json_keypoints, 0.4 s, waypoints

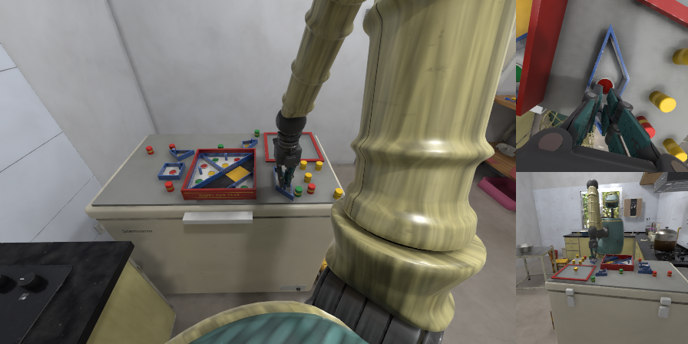R 440 -489 905, 0 0 -100, -59 -81 0, 11. Base. Head -43 40. Camera 113 -58 1386, 57 -52 -64, -68 -74 0
{"arm": {"points": [440.3, -489.3, 1025.1, 449.0, -476.5, 905.1, 430.9, -501.6, 905.1]}, "base": [0.0, 0.0, 0.000], "head": [-0.742, 0.696]}

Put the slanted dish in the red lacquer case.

{"arm": {"points": [445.4, -482.9, 1088.1, 450.7, -474.3, 968.1, 439.3, -490.7, 968.1]}, "base": [0.1, 0.0, 0.000]}
